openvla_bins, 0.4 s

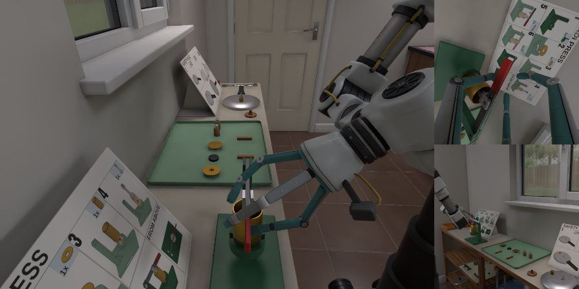R 35 118 436, -73 56 38, -67 -71 -23, 55, tips 0 -35 200, 29 17 199, -29 17 199. Base. Camera 525, -4 -87 -50

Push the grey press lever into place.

128 133 131 128 128 128 78 128 128 128 128 128 128 128 128 128 128 128 128
